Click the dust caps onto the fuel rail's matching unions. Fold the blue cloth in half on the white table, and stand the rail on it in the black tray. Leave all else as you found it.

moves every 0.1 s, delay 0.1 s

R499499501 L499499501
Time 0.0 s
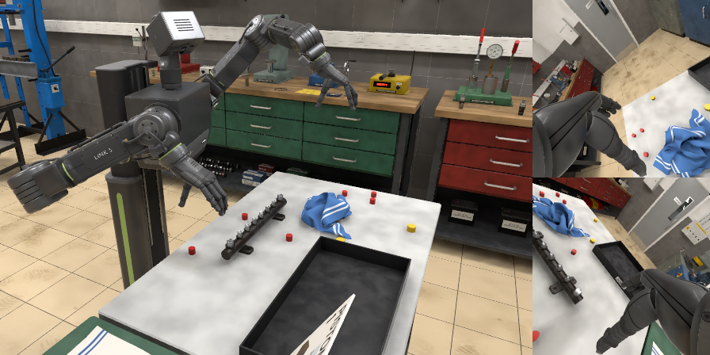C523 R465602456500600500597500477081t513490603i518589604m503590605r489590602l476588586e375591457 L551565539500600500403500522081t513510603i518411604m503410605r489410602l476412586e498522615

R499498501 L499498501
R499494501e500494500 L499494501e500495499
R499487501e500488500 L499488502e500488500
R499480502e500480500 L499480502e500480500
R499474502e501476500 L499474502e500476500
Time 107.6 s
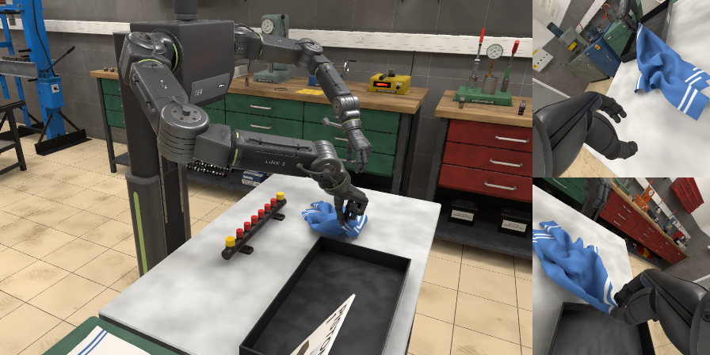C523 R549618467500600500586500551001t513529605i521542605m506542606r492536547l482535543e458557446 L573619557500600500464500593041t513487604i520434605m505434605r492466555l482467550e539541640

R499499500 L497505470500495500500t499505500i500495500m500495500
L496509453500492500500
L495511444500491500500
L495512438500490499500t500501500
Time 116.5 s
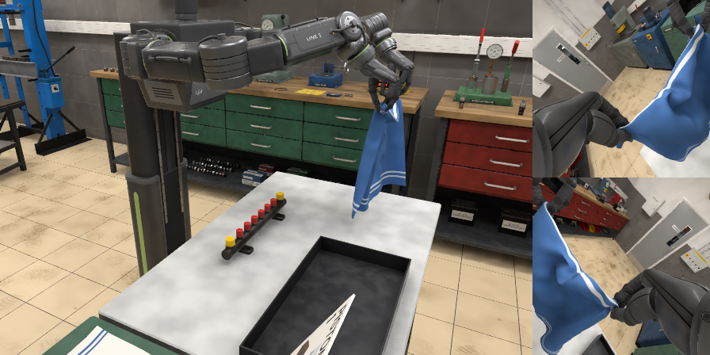C523 R572552491509600499599491486001t512529605i521542605m506543607r492536547l482535543e480522456 L598552543506600493430509571000t512470605i520460605m503461606r492464547l482465543e545523628

R508486470500484496500 L529484512497516497500
R505490474500487496500 L522490509498513498500
R502494483500492497500 L513494506499508498500
L506497505
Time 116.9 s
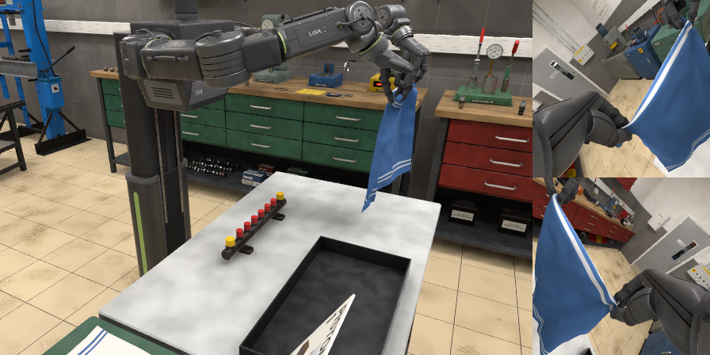C523 R576546482514599501599486504001t514530605i522545606m506542606r492536547l482535543e478523454 L609547546507599488445514583000t514470605i521458606m503461606r492464547l482465543e546524626

hold
hold
R497500497500500500500
R498500497t497514495
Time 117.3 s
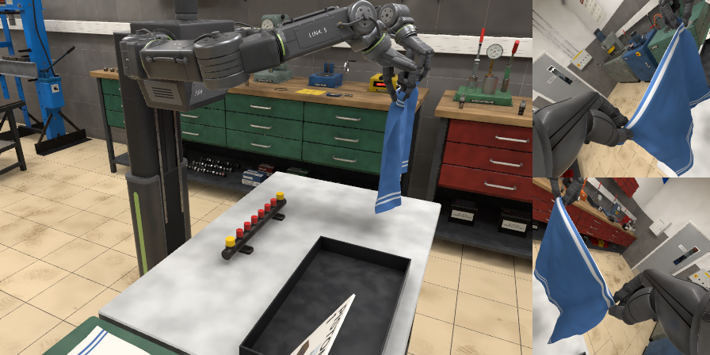C523 R576546482514599501599486505000t517531605i522546606m506542606r492536547l482535543e477523454 L610546547508599488446514583000t515470605i521457606m503461606r492464547l482465543e546524626

hold
hold
hold
hold
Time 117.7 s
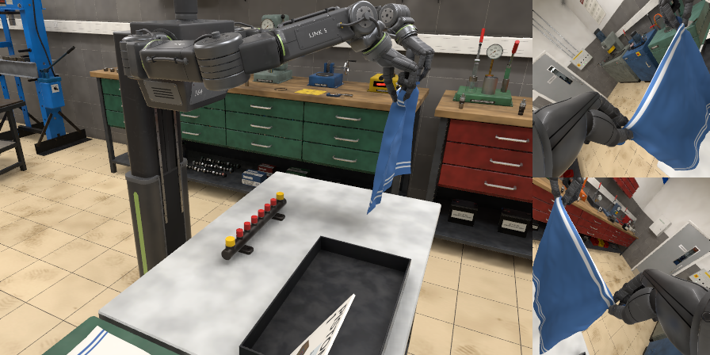C523 R576546481514599501599486505000t518532605i522546607m506542606r492536547l482535543e478523454 L610546547508599488446514583000t515470605i521458606m503461606r492464547l482465543e546524626

hold
hold
R497500498
hold
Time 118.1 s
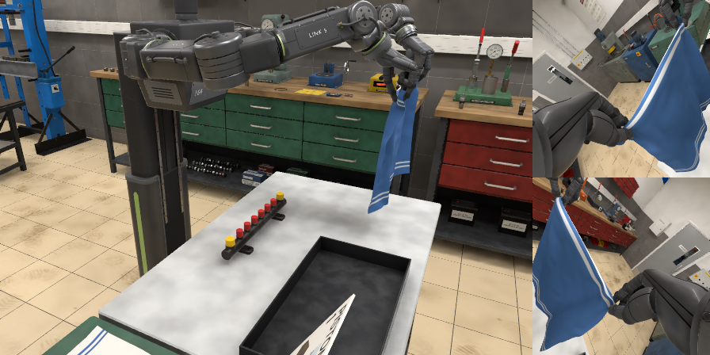C523 R576546482514599501599486505000t518532605i522546607m506542606r492536547l482535543e477523454 L610546547508599488446514583000t515470605i521458606m503461606r492464547l482465543e546524626

hold
hold
hold
hold
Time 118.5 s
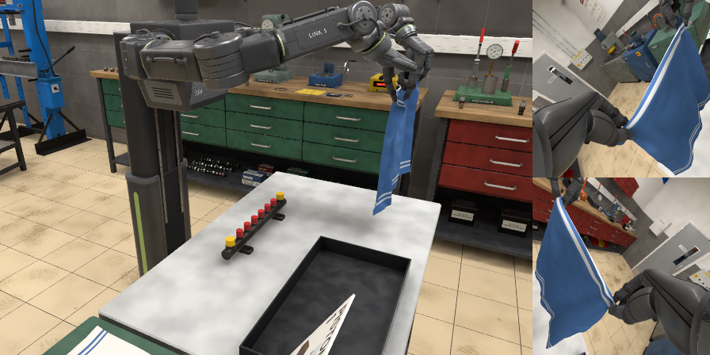C523 R576546482514599501599486505000t518532605i522546607m506542606r492536547l482535543e477523454 L610546547508599488446514583000t515470605i521458606m503461606r492464547l482465543e546524626

hold
hold
hold
hold
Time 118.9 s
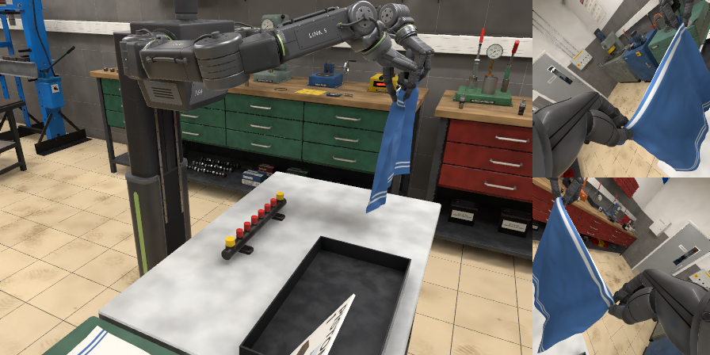C523 R576546482514599501599486505000t518532605i522546607m506542606r492536547l482535543e477523454 L610546547508599488446514583000t515470605i521458606m503461606r492464547l482465543e546524626

hold
hold
hold
hold
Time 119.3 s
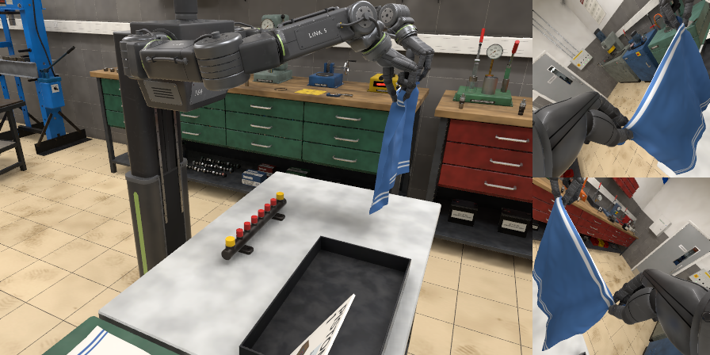C523 R576546482514599501599486505000t518532605i522546607m506542606r492536547l482535543e477523454 L610546547508599488446514583000t515470605i521458606m503461606r492464547l482465543e546524626

hold
hold
hold
hold
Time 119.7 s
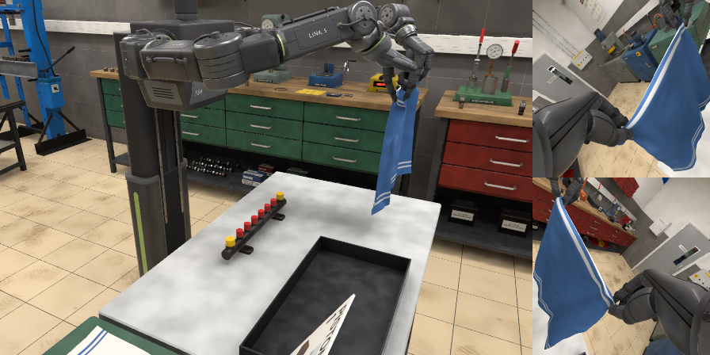C523 R576546482514599501599486505000t518532605i522546607m506542606r492536547l482535543e477523454 L610546547508599488446514583000t515470605i521458606m503461606r492464547l482465543e546524626

hold
hold
hold
hold
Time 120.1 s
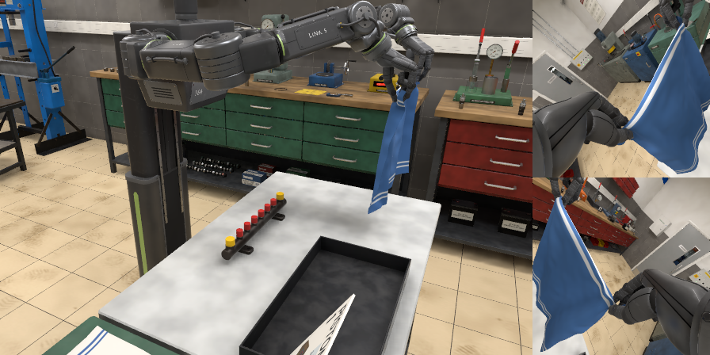C523 R576546482514599501599486505000t518532605i522546607m506542606r492536547l482535543e477523454 L610546547508599488446514583000t515470605i521458606m503461606r492464547l482465543e546524626

hold
hold
hold
hold
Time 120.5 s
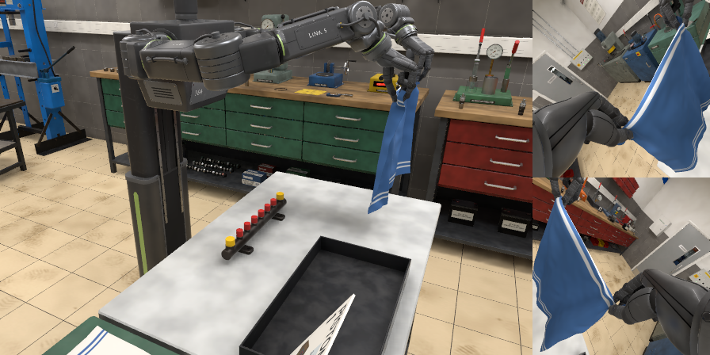C523 R576546482514599501599486505000t518532605i522546607m506542606r492536547l482535543e477523454 L610546547508599488446514583000t515470605i521458606m503461606r492464547l482465543e546524626

hold
hold
hold
hold
hold
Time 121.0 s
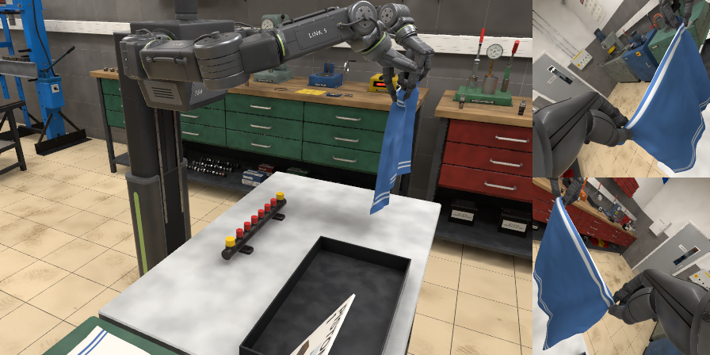C523 R576546482514599501599486505000t518532605i522546607m506542606r492536547l482535543e477523454 L610546547508599488446514583000t515470605i521458606m503461606r492464547l482465543e546524626

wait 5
R500511497500503501500 L502512500502498501500
R501523497500505503500 L502525499503495501500
R492537501500506504500 L494539503503494502500
R480543507499505504500 L481544510503495502500
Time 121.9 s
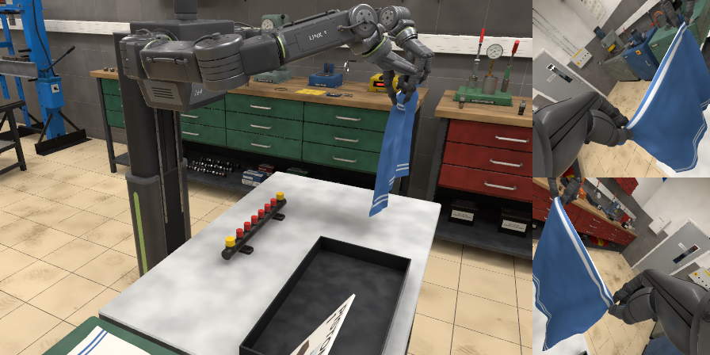C523 R577551481513599501599487502000t518532605i522546607m506542606r492536547l482535543e478526455 L610551546507599490444512582000t514470605i521458606m503461606r492464547l482465543e546526626

R464540515499503504500 L465542519503497502500
R452535521499502504500 L453536524504498502500e484508537
R446530524500501504500 L447531527504499502500e480505539
R445529524500500504500 L445529527504500503500e479505536
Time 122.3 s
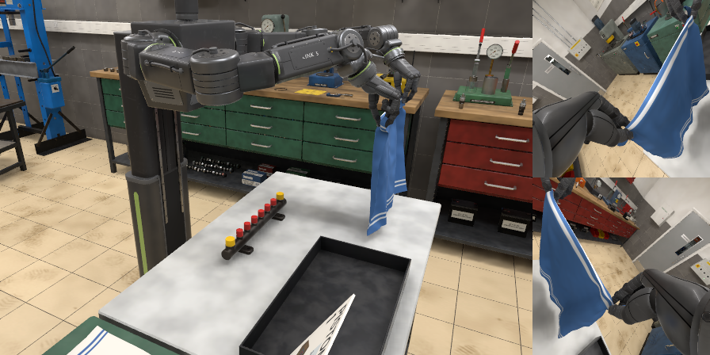C523 R563565489508600500600492498000t518532605i522546607m506542606r492536547l482535543e472532449 L597566554505600494440508580000t514470605i521458606m503461606r492464547l482465543e541530639

R447532523500500505500 L447532526504501503500e478506534
R449536522500499506500 L450535525504501504500
R451539522500499506500 L452539524504501504500
R452541521500499506500 L453541523505501504500
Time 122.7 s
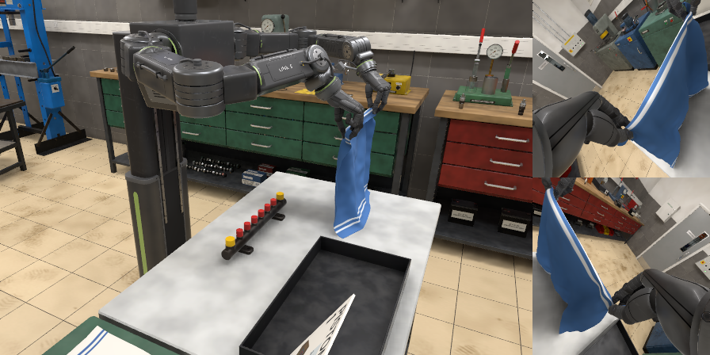C523 R545577497503600500600497499000t518532605i522546607m506541606r492536547l482535543e465538445 L579578563502600498440503580000t515470605i521458606m503461606r492464547l482465543e533532651

R453542521500499506500 L453542523505501504500
R453543520500499506500e492510497 L454542523505501503500
R454543520500499506500m499493497e494510499 L454543523505501503500
R455544520500499506500e495513500 L455544522504502503500
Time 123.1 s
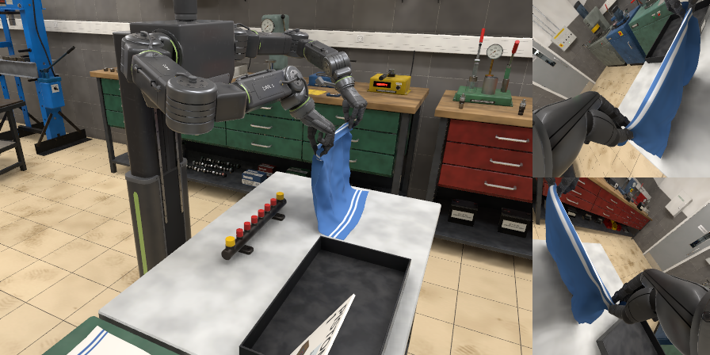C523 R532590504498600500600502500000t517533604i522546607m506540605r492536547l482535543e462543444 L566591570499600502441497581000t515470605i521458606m503461606r492464547l482465543e526534658

R458547519500499505500 L458547520504502503500
R466547514500499503500 L466547516
R491540501500499499500 L492539504499501500500
R517528488501499495500 L519528491496501497500
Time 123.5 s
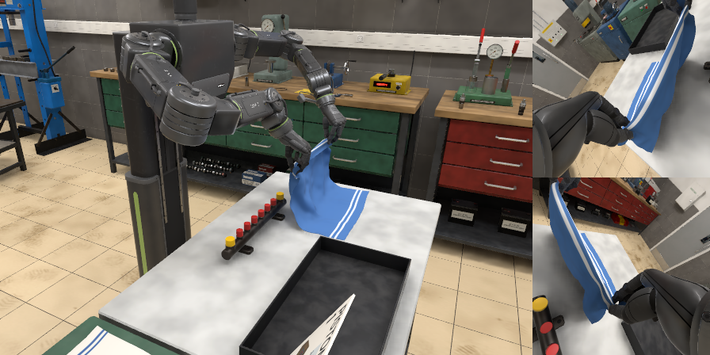C523 R519608511493600500600507501000t518532604i522546607m507539606r492536547l482535543e460551445 L553608576496600506443493582000t515470605i521458606m503461606r492464547l482465543e523537661

R530517482500500494500 L531517485495501496500
R527510483500500494500 L527510486496500497500
R514504490 L515504493
R504501495
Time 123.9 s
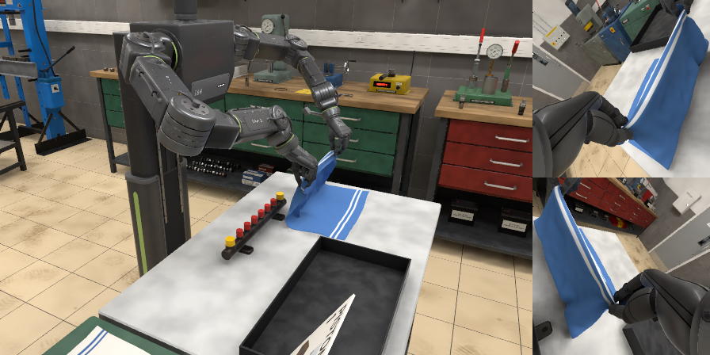C523 R529612506499600500600501502000t518532604i522546607m507539606r492536547l482535543e460553446 L563613571499600501443499582000t515470605i521458606m503461606r492464547l482465543e527540656

hold
L498499501500500499500
hold
hold
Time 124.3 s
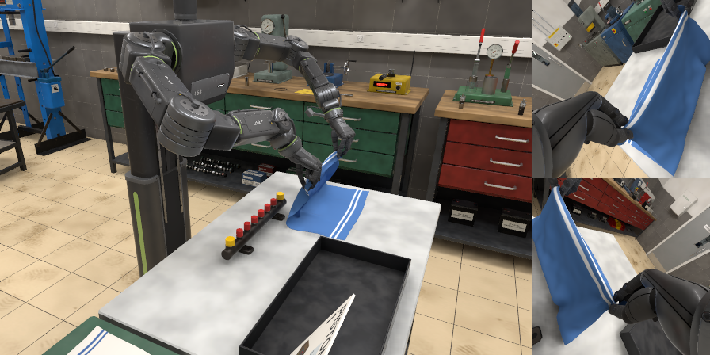C523 R529612506500600500600500502000t518532604i522546607m507539606r492536547l482535543e460553446 L563613571500600500443500582000t515470605i521458606m503461606r492464547l482465543e528540656

hold
hold
hold
hold
hold
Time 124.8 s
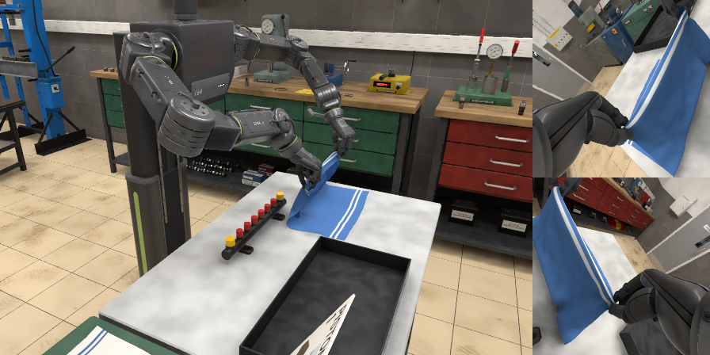C523 R529612505500600500600500502000t518532604i522546607m507539606r492536547l482535543e460554446 L563613571500600500443500582000t515470605i521458606m503461606r492464547l482465543e528540656

hold
R503507497500501497500 L503506501498499498500
R510515495500501494500 L507514500496497496500
R519525493501501490500 L513523500492494493500
R525531492501501487500 L516528500490493492500
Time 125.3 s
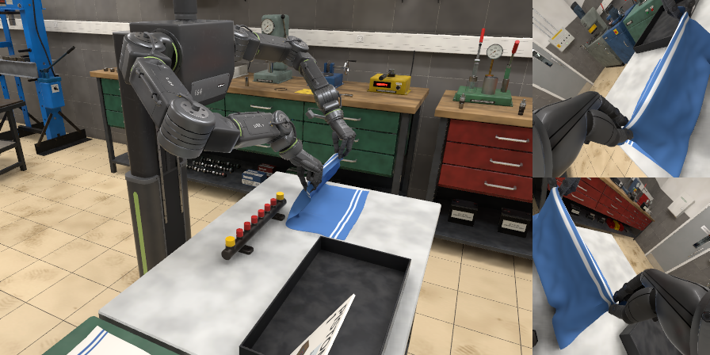C523 R532615505504600500600496501000t518532604i522546607m507539606r492536547l482535543e459557447 L565616571503600497441504581000t515470605i521458606m503461606r492464547l482465543e528542655

R526533490500501486500 L518531498490494491500
R525533490500501487500 L518531497491496492500
R522531489500500488500 L519530494491498492500
R520530489500500489500 L519530493492499493500
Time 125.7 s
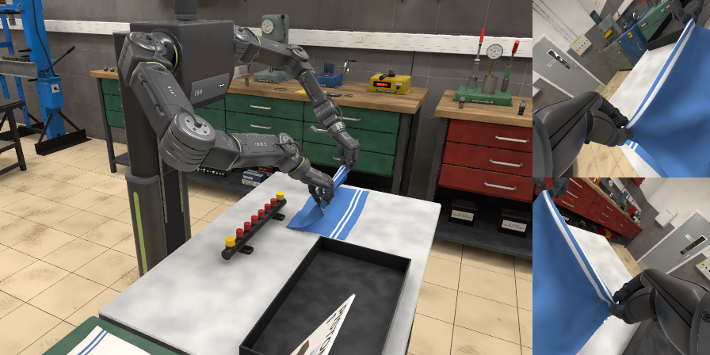C523 R542627502519598500598481500000t518532604i522546607m507539606r492536547l482535543e459566452 L573627569512598485437519575000t515470605i521458606m503462606r492464547l482465543e527552652

R516528489500500490500 L516529493493500493500
R513527492500500492500 L512527495495500495500
R506525495 L506524498
R500522498e500512510 L501521500
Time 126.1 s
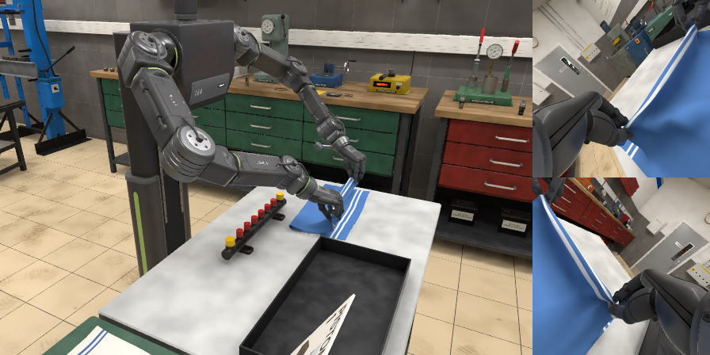C523 R549638499529596500596471501000t518532604i522546607m506539606r492536547l482535543e458573457 L579638566519596477438529573000t515470605i521458606m503462606r492464547l482465543e525563648

R497516499 L497517501
R496511499500501500500 L496512501
R497506499 L497506501
L498502501501500500500
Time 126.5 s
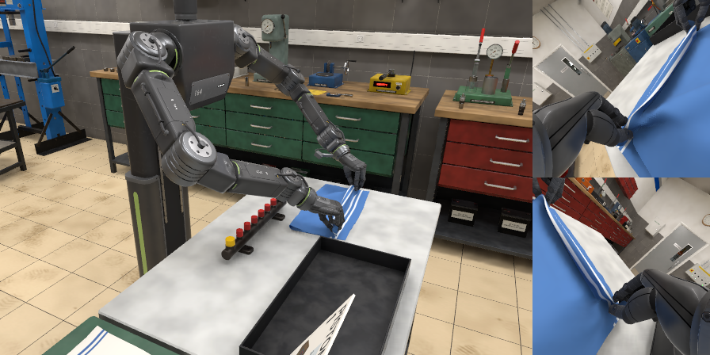C523 R549643499529596500596471500000t518532604i522546607m506539606r492536547l482535543e458576458 L579643566519595477439530573000t515470605i521458606m503462606r492464547l482465543e523567647

hold
hold
hold
R500500499m498494497 L500499499
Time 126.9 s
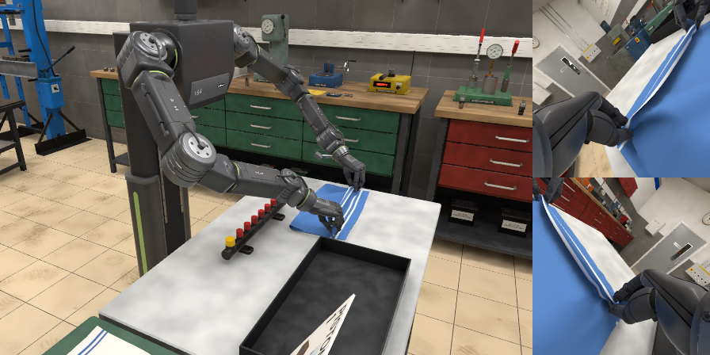C523 R549643499529596500596471500000t518532604i522546607m506539606r492536547l482535543e458576459 L579643567519596478438529573000t515470605i521458606m503461606r492464547l482465543e524566646

R502500499t496506498i497496499m499501499r499500501l500499501 L501499498t499492497i499501499m502501498r500501501l500500501
R503499498t495493500i499509500m501514500r500499503l500499503 L502499497t498505499i500489501m502486500r500502506l501502504
R503499498t496483500i499516499m500522500r500500505l501498505 L501500497t498514499i499480500m502479501r500502505l500501505
R502499500t496481500i499516499m499520500r500499504l500499506 L500500497t498516499i501479499m501476500l501502506
